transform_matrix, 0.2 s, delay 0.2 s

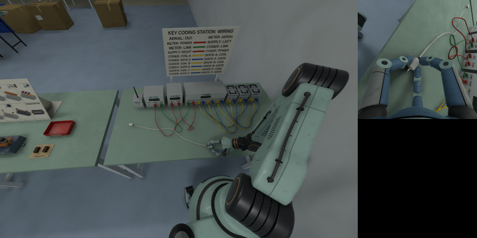R 279 -63 19, 31 67 -67, 93 -7 37, 19, tips 0 -20 145, 11 7 143, -17 10 146. Base. Head -11 56. Camera 39 196 767, 54 -11 -83, -19 -98 0
matrix: -0.203 0.928 0.312 0.279 0.736 -0.065 0.673 -0.063 0.645 0.366 -0.670 0.019; gripper: 0.019; thumb: 0.000 -0.020 0.145; index: 0.011 0.007 0.143; middle: -0.017 0.010 0.146
base: 0.000 0.000 0.000
head: -0.196 0.983

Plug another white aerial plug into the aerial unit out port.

matrix: -0.203 0.928 0.312 0.284 0.737 -0.065 0.673 -0.056 0.645 0.366 -0.670 0.040; gripper: 0.025; thumb: 0.000 -0.022 0.146; index: 0.017 0.010 0.145; middle: -0.018 0.010 0.146
